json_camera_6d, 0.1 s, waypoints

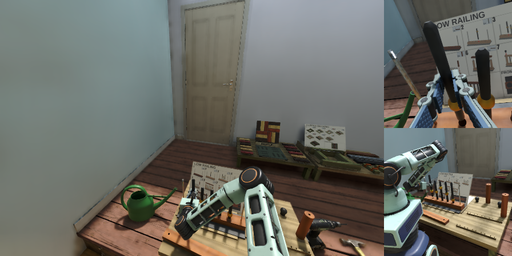R 7 410 823, 14 -4 99, 99 5 -14, 17. Base. Camera 1066, 0 -94 -34
{"arm": {"position": [0.007, 0.410, 0.823], "rotation": [0.044, -0.998, -0.046, 0.990, 0.050, -0.135], "gripper": 0.017}, "base": [0.000, 0.000, 0.000]}

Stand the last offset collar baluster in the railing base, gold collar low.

{"arm": {"position": [0.006, 0.413, 0.824], "rotation": [0.042, -0.998, -0.047, 0.990, 0.047, -0.134], "gripper": 0.000}, "base": [0.000, 0.000, 0.000]}
